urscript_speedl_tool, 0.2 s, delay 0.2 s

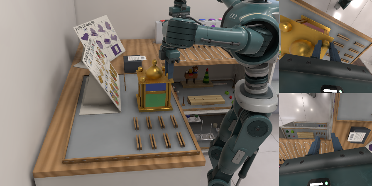R 223 380 1533, 0 100 0, -94 0 -34, 34. L 126 475 1089, 0 100 0, 28 0 -96, 24. Base. Camera 665, 0 46 89, 100 1 0

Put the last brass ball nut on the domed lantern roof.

speedl(in_tool([0.000, 0.000, 0.000, 0.00, 0.00, 0.00]), a=5) # right
rq_move(176) # right
speedl(in_tool([0.000, 0.001, 0.023, 0.00, 0.00, 0.00]), a=5) # left
rq_move(217) # left
set_base([0.000, 0.000, 0.00])
